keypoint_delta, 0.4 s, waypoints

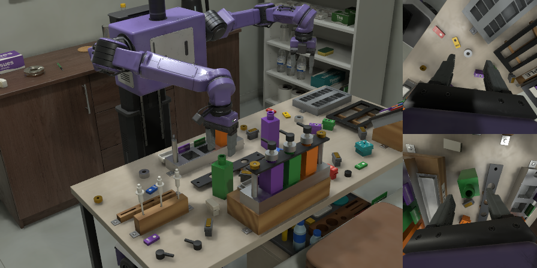R 26 758 1320, 0 100 0, -80 0 60, 63. L 363 725 1861, 0 100 0, 96 0 -28, 58. Base. Camera 926, -2 47 88, 100 5 0

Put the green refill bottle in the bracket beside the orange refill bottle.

R500564499499499499500499500 L500500500 B500500500
